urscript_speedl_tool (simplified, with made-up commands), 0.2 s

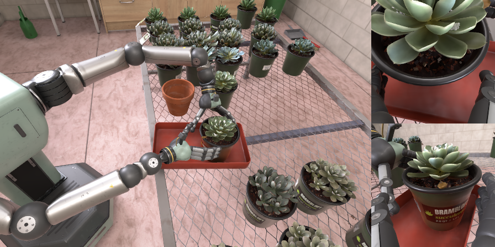R 92 671 530, 81 10 57, 58 1 -82, 126, tips 0 -82 141, 23 82 142, 0 80 143, -23 80 143. L 136 699 606, 13 64 -75, -99 0 -17, 126, tips 0 86 139, 23 -92 135, 0 -84 140, -23 -84 140. Camera 801, 2 74 67, 100 -3 0

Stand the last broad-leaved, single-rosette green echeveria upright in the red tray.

right: speedl(in_tool([0.002, 0.000, -0.042, 0.00, 0.00, 0.00]), a=5)
right: rq_move(0)
right: set_thumb([0.000, 0.005, 0.002])
right: set_index([0.000, 0.000, 0.000])
right: set_middle([0.000, 0.000, 0.000])
right: set_ring([0.000, 0.000, 0.000])
left: speedl(in_tool([0.018, 0.001, -0.066, 0.00, 0.00, 0.00]), a=5)
left: rq_move(0)
left: set_thumb([0.000, 0.000, 0.000])
left: set_index([0.000, 0.005, 0.002])
left: set_middle([0.000, 0.000, 0.000])
left: set_ring([0.000, 0.000, 0.000])
